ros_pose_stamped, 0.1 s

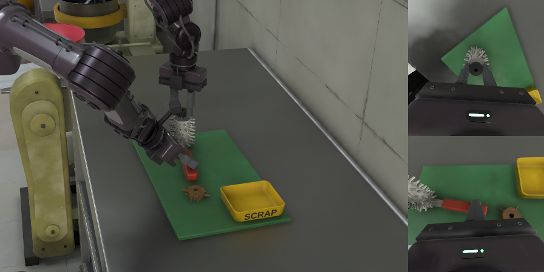R 506 -151 47, 72 13 -68, 17 -99 -1, 0. L 516 -2 113, 0 0 -100, 80 -59 0, 30. Base. Camera 154 -1512 872, 24 85 -47, 97 -25 3
right_pose: {position: {x: 0.5059, y: -0.1506, z: 0.0472}, orientation: {x: -0.913, y: -0.077, z: -0.400, w: 0.038}}
right_gripper: {position: 0.0000}
left_pose: {position: {x: 0.5159, y: -0.0021, z: 0.1127}, orientation: {x: -0.893, y: -0.451, z: 0.002, w: 0.000}}
left_gripper: {position: 0.0299}
base: {forward: 0.0000, left: 0.0000, turn_left: 0.000}

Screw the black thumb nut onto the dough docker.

right_pose: {position: {x: 0.5019, y: -0.1532, z: 0.0338}, orientation: {x: -0.919, y: -0.081, z: -0.385, w: 0.035}}
left_pose: {position: {x: 0.5167, y: -0.0016, z: 0.1120}, orientation: {x: -0.970, y: -0.243, z: 0.002, w: 0.001}}
left_gripper: {position: 0.0004}
